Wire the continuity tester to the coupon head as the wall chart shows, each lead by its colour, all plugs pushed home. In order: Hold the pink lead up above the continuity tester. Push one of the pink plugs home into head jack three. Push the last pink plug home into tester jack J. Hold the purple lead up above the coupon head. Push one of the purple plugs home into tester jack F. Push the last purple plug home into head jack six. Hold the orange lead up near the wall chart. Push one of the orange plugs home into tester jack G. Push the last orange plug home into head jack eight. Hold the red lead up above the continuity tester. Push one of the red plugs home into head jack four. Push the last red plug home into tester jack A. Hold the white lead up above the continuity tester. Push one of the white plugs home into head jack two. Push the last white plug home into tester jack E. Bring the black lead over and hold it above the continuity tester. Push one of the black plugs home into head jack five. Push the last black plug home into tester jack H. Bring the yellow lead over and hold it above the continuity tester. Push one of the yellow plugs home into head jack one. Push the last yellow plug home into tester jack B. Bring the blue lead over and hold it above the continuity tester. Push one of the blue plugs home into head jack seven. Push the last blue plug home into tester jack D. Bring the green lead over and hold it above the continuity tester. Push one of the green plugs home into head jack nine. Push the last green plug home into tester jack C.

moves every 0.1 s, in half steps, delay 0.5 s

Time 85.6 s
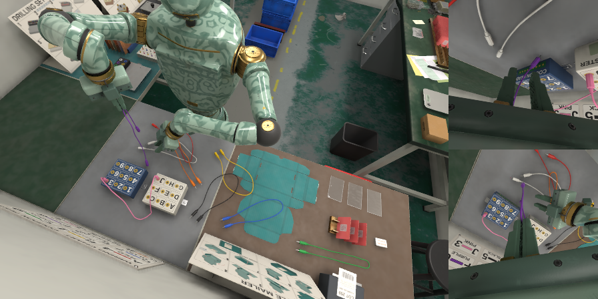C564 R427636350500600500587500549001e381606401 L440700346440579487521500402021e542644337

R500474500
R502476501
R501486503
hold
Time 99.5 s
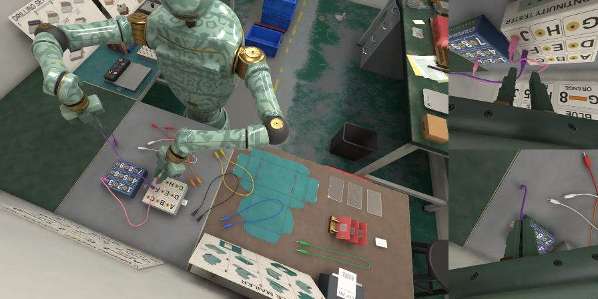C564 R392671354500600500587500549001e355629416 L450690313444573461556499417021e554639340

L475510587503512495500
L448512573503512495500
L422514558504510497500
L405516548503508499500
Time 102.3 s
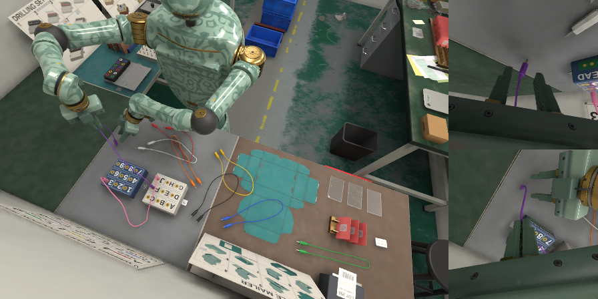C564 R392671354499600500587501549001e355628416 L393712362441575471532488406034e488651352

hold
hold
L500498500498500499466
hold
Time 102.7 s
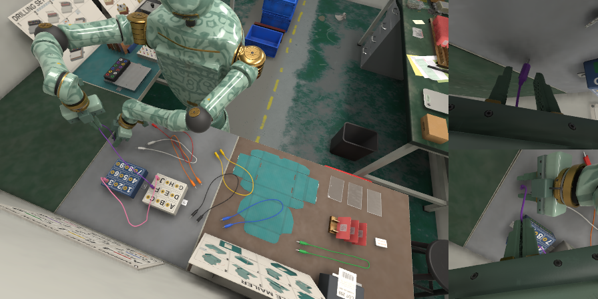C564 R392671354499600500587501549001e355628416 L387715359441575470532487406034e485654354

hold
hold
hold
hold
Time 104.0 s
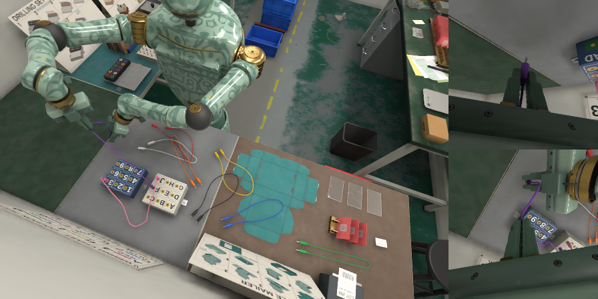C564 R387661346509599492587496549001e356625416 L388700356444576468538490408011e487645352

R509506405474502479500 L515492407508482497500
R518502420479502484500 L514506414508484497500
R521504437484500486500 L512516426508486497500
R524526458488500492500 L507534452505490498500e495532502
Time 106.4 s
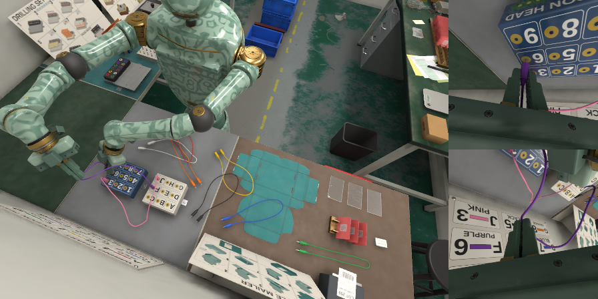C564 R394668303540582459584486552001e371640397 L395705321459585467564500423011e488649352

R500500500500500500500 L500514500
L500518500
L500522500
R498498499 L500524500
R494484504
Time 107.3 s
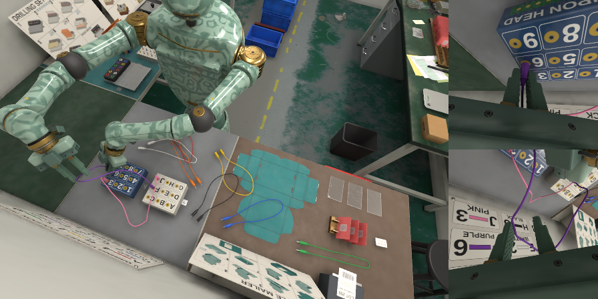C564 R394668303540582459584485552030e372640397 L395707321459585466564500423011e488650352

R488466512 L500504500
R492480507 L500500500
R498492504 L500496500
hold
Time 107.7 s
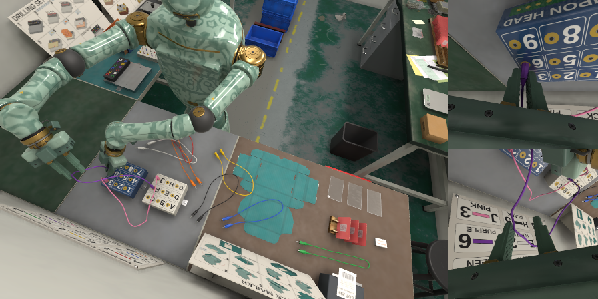C564 R392661306540582459584486552030e370636398 L395707321459585466564500423011e488650352

hold
hold
hold
hold
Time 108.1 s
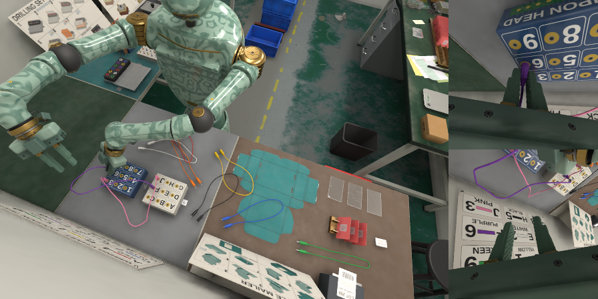C564 R390655308540582459584485552030e369633399 L395707321460585466564500423011e487650352

R502500501
hold
hold
hold
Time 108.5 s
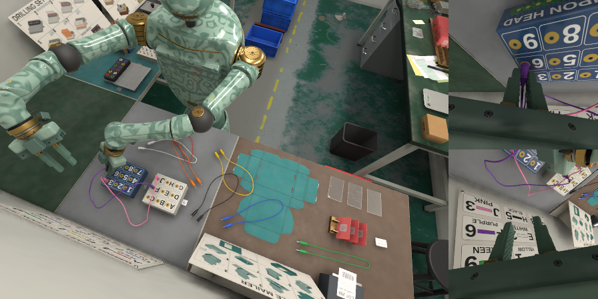C564 R390655308540582459584485552030e369633399 L395707321460585467564500423011e487650352

hold
hold
L500494500500500500510
hold
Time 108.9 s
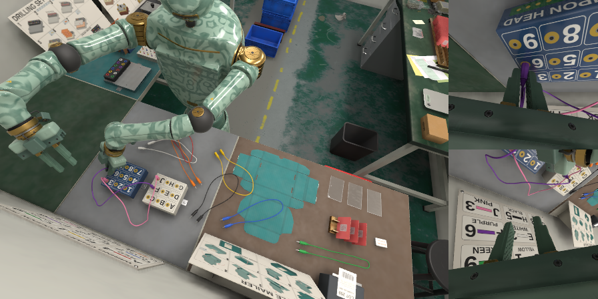C564 R390655308540582459584485552030e369633399 L395707321460585467564500423011e487650352

hold
hold
R498496504 L504498502
R488484516 L511480510
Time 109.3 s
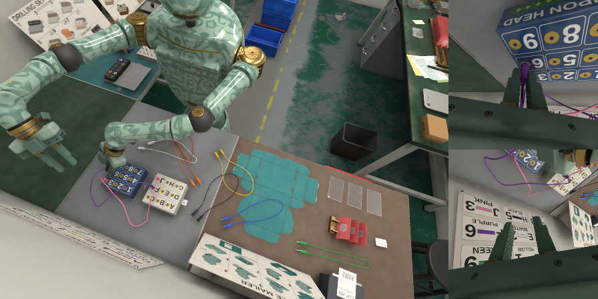C564 R390655308540582459584485552030e369633399 L395707321460585467564500423011e487649352

R475470535 L520456518
R466460555 L533430529
R470462565503498504500e459492545 L547416535e551446471
R506484567507496508500 L566424538507500499500
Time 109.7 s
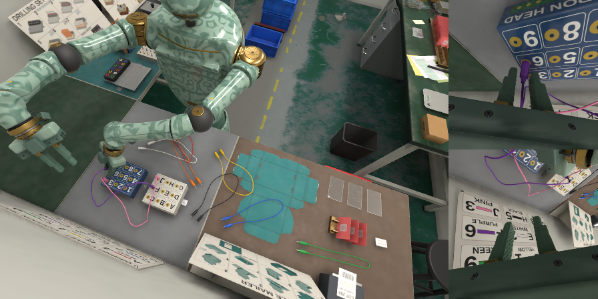C564 R390655308540582459584485552030e369633399 L395706321460585467564500423021e487649352

R547510564512496512500 L586442534515498500500
R579530561516494514500 L606466528524496500500
R596538560515492516500 L619482525531494499500
R600542560517492517500 L623490524533494500500
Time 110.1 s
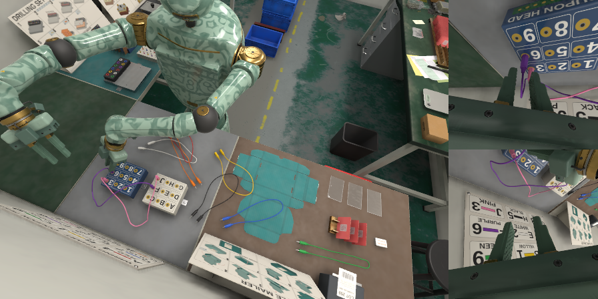C564 R383648318539583459584486553030e361631407 L402692326459585466564500423021e496640346

R599544562517494517500 L624492523533494500500
R599542562517494517500 L624492523534494498500
R599542562517492517500 L621490524536494499500
R600542560517492517500 L621490524535494501500
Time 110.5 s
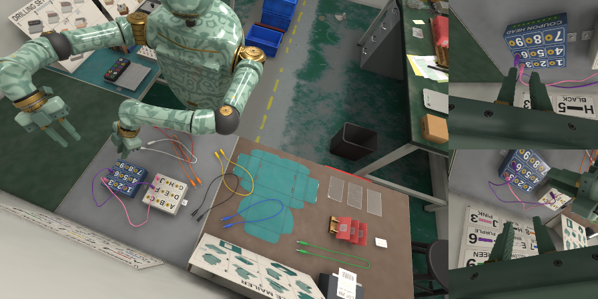C564 R395652330532589467583490554030e358632412 L420684332459588476565510425021e517635339

R600542560517494517500 L624490523533496500500
R600540560515494516500 L624488523533496500500
R597540561515492516500 L617492524533494500500
R592544558515494516500e569510446 L593512523529496500500
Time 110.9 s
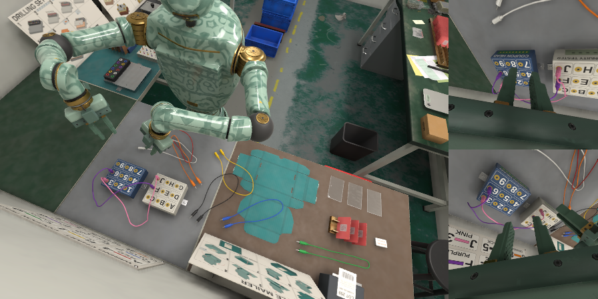C564 R418662344520596480582495558030e361632407 L449682337459591499569530435021e544637338

R585550555514494513500 L563534521522498499500
R563568549511496510500 L523568517516498499500
R542584542506498505500 L488592516
R525598536504498502500 L471592515
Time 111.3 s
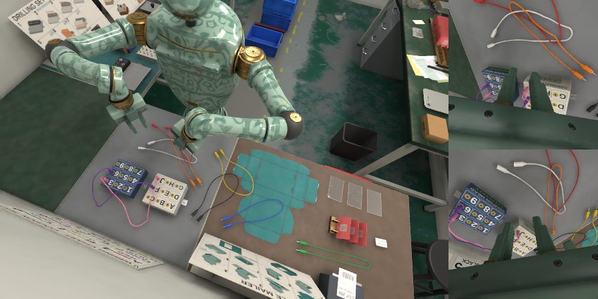C564 R437671356510599490580498560030e373631397 L472680341457589516571544445021e569641346

R514600531 L473578511
R509580524 L483552508
R506554516 L491526505
R503526508 L496508503
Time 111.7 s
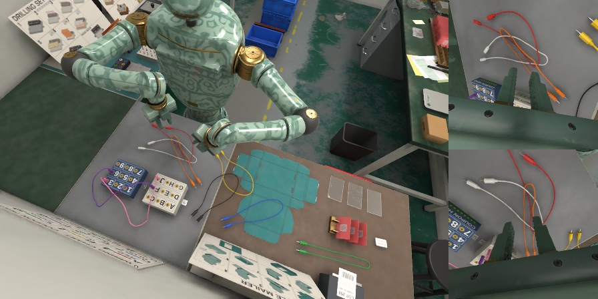C564 R454687368500600500578501563030e384638389 L482693346457586528572551453021e575648349

hold
hold
hold
hold
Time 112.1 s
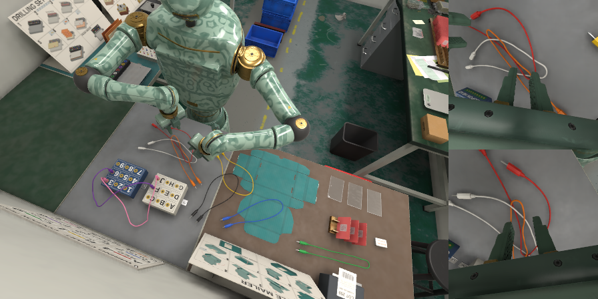C564 R456703372500600500577500563030e385649388 L478705348457586528572551453021e571653348

hold
R497498501
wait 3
R498520499500496500483 L501518503500500500479
R495542497500494500500 L500536504
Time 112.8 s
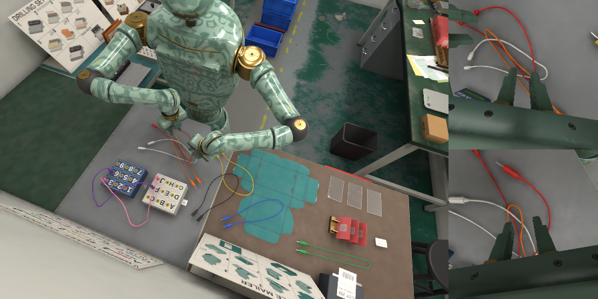C564 R457705373500600500577500563030e385650388 L478706348457586527572551453021e571654348

R492550498500494500500e497536507 L497548505
R494546499 L499550506
R497536501 L500540504
R502522501 L499526502
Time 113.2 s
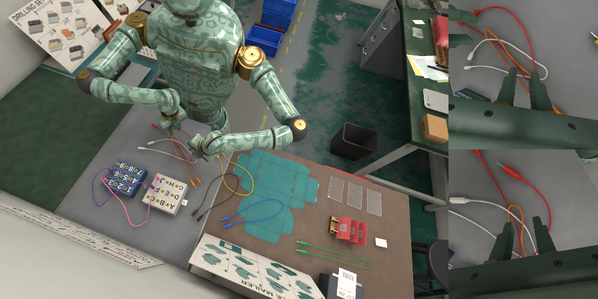C564 R456707373500600500577500564025e385651389 L478707348457586527572551453012e571654348

R500510500 L499520502
R499504502 L499514502
L500508500
L502504501
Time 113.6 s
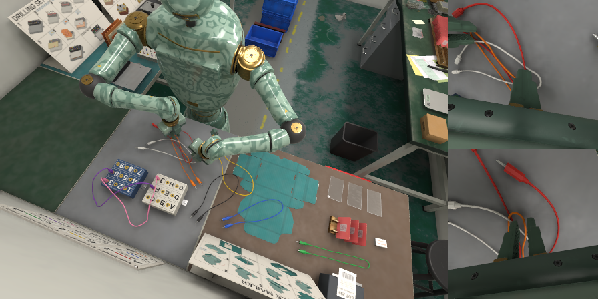C564 R455717372500600500575500566013e384657390 L478717349457586528572551453000e571659348

hold
hold
R500498500500500500487
hold
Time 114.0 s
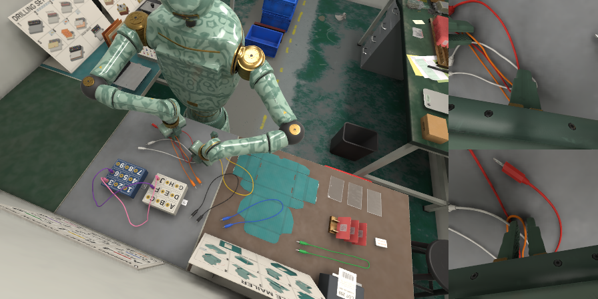C564 R455718372500600500575500566013e385658390 L477720349457586528572551453000e570660349

hold
hold
hold
hold
R496480503
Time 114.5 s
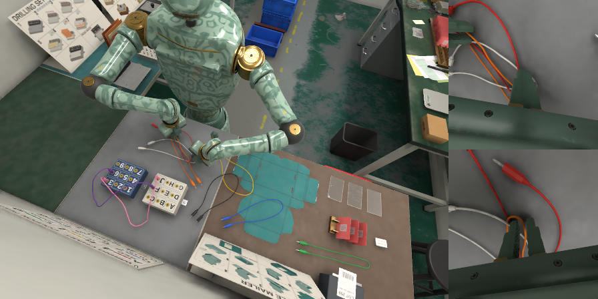C564 R455718372500600500575500566002e385658390 L478720349457586527572551453000e570660349

R489464506
R470464517
R454472527
R445480534
R441482536
R445474534
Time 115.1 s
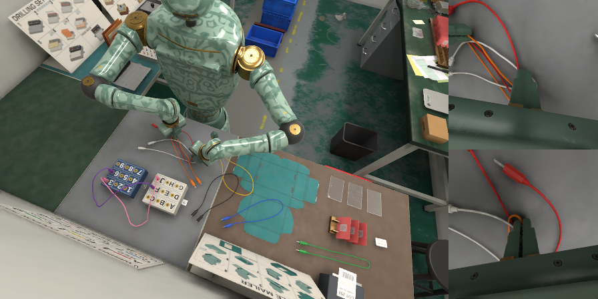C564 R454715372500600500575500566002e383656390 L478720349457586528572551453000e570660349

R450464527
R458452520
R463440514
R468432507
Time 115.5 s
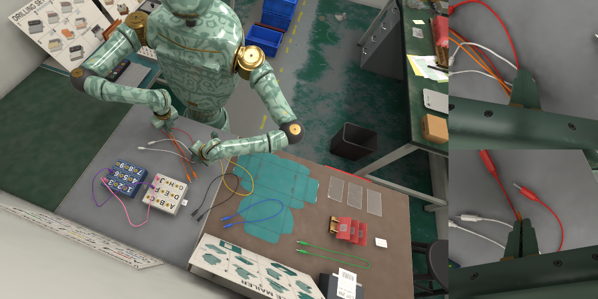C564 R442709379500600499575500566002e372652397 L478720349457586528572551453000e570660349

R471428504
R475426502
R478426501500504500500
R483426499502506501500
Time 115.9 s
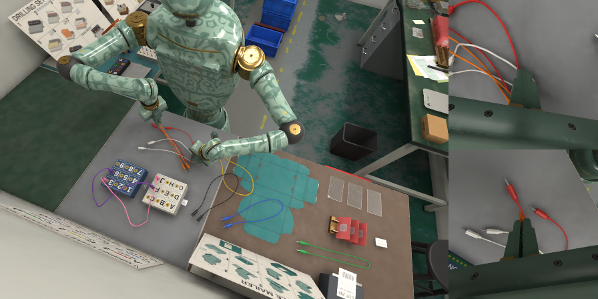C564 R432699384500600499575501566002e363645405 L478720349457586528572551453000e570660349

R486424496502508501500
R491422491500512500500
R494420489500514500500
R500420487500516500500
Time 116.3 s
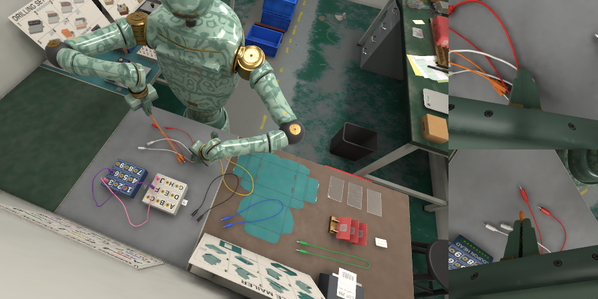C564 R427683385500600499575501566002e359635410 L478720349457586528572551453000e570660349

R503420484500516500500
R504420482499518502500
R504420482499518502500
R505418485500518500500e525454498
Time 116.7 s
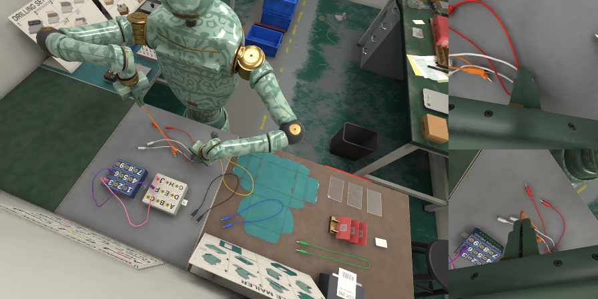C564 R424669384500600500580500560002e359625412 L478720349457586527572551453000e570660349

R503420484500518500500
R502434486500516500500
R502452490500512500500
R503474495
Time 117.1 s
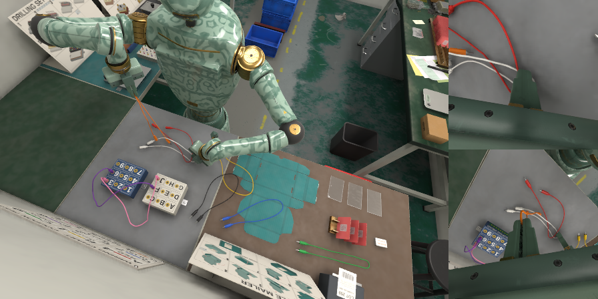C564 R425651380500600500587501550002e363614413 L478720349457586527572551453000e570660349

hold
hold
hold
hold
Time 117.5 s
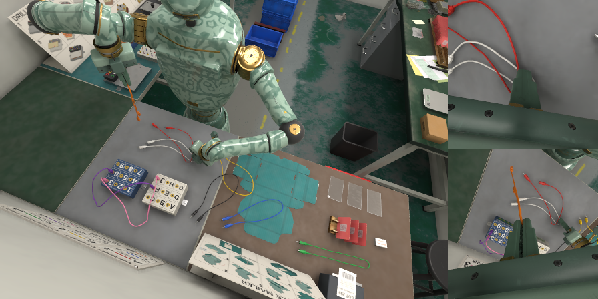C564 R426635377500600500592500538002e368605413 L478720349457586527572551453000e570660349

hold
hold
hold
hold
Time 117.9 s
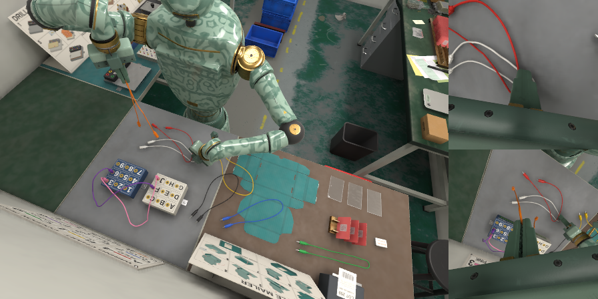C564 R426633377500600500593500537002e368604413 L478720349457586527572551453000e570660349

hold
hold
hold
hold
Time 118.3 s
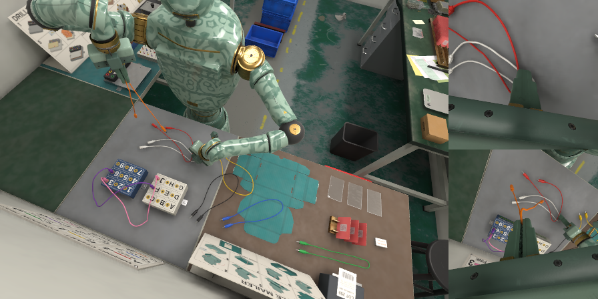C564 R426633377500600500593500537002e368604413 L478720349457586527572551453000e570660349

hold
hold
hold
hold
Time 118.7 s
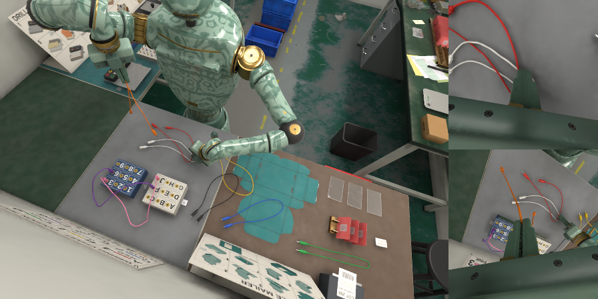C564 R426633377500600500593500537002e368604413 L478720349457586527572551453000e570660349

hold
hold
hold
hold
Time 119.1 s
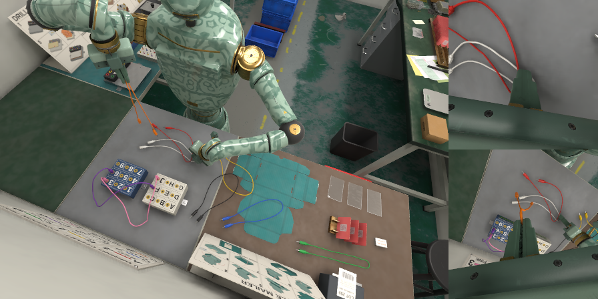C564 R426633377500600500593500537002e368604413 L478720349457586527572551453000e570660349

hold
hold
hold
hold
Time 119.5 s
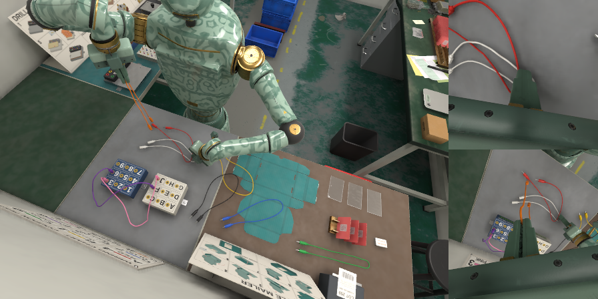C564 R426633377500600500593500537002e368604413 L478720349457586527572551453000e570660349

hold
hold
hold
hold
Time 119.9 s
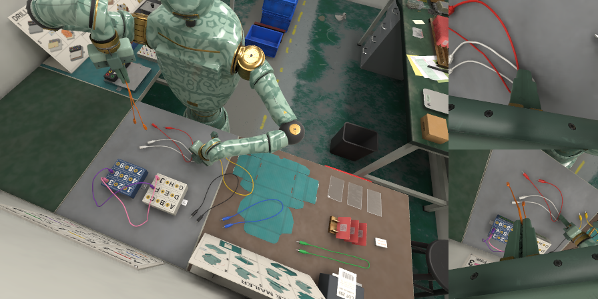C564 R426633377500600500593500537002e368604413 L478720349457586527572551453000e570660349

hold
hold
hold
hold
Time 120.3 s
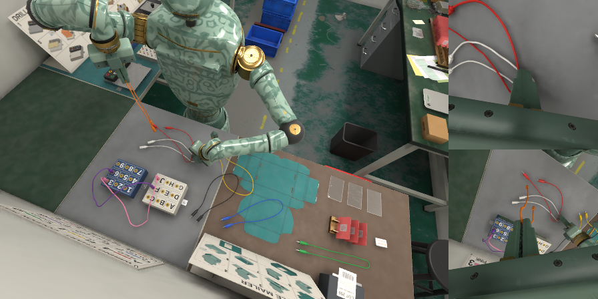C564 R426633377500600500593500537002e368604413 L478720349457586527572551453000e570660349

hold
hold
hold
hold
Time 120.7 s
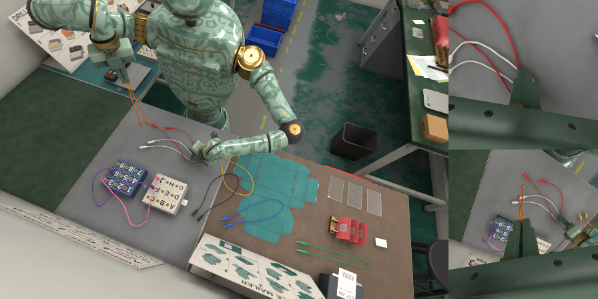C564 R426633377500600500593500537002e368604413 L478720349457586527572551453000e570660349

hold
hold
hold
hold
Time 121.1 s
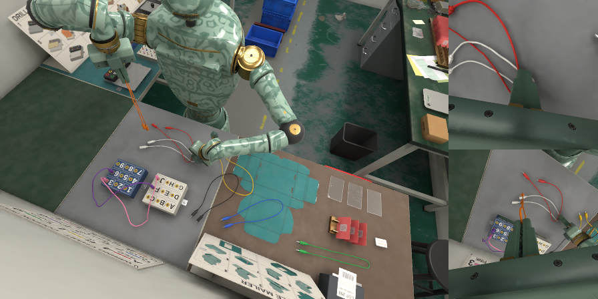C564 R426633377500600500593500537002e368604413 L478720349457586527572551453000e570660349

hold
R501498498500504500500 L503490499500500500521
R500500496500508500500 L504478500
R501500494499512502500 L505468498
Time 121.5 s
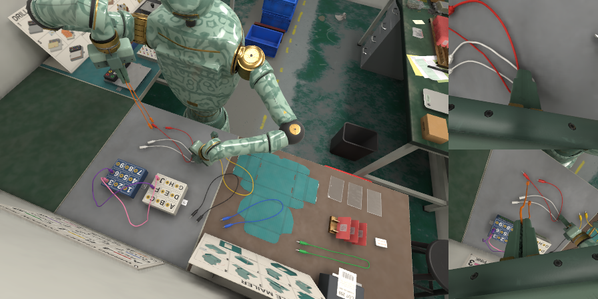C564 R426633377500600500593500537002e368604413 L478720349457586527572551453000e570660349

R500500491499516502500 L505464498
R500498491500522500500 L504464497498502499500
R499498488500528500500 L496468498496504500500
R500500482498534499500 L487474499492506503500
